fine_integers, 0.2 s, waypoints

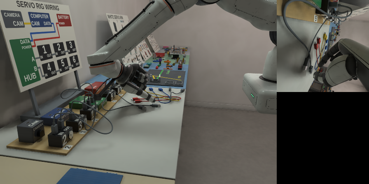R 560 33 52, -76 -33 -56, 41 -91 0, 2, tips 30 46 178, 30 86 178, 8 53 98, -14 52 85, -30 52 79. Base. Camera 393 976 344, 22 -94 -28, -97 -23 1
55979,3273,5232,25622,5494,-13561,218,3008,4581,17762,2959,8602,17804,792,5254,9773,-1392,5223,8506,-2996,5219,7945,0,0,0

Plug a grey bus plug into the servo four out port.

55180,2857,3286,25099,5292,-14470,223,2998,4602,17759,2960,8536,17744,793,5256,9771,-1399,5148,8575,-2911,5227,7943,7,0,-1
